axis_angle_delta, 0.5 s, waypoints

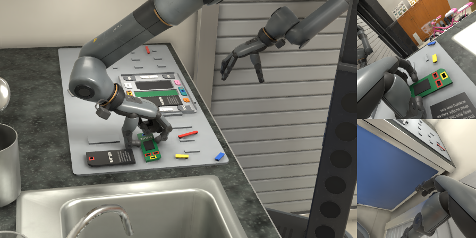R 231 -139 767, 0 0 -100, 98 17 0, 96, tips 17 -13 122, 29 106 123, 6 107 125, -18 107 121. L 319 461 829, -15 -10 -98, 75 64 -17, 18, tips 17 -21 107, 26 -68 109, 6 -44 74, -13 -40 66. Camera -101 1579 1546, 26 -84 -48, -94 -32 5

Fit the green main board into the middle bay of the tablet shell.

right thumb: 0.0 0.0 0.0; index: 0.0 0.0 0.0; middle: 0.0 0.0 0.0; ring: 0.0 0.0 0.0
left position: 0.4 -1.6 1.6; rotation: 0.00 -0.19 -0.98 5.6; gripper: 0.2; thumb: 0.0 -0.5 -0.1; index: 0.0 0.6 -0.2; middle: 0.0 0.0 -0.6; ring: 0.0 0.0 -0.5
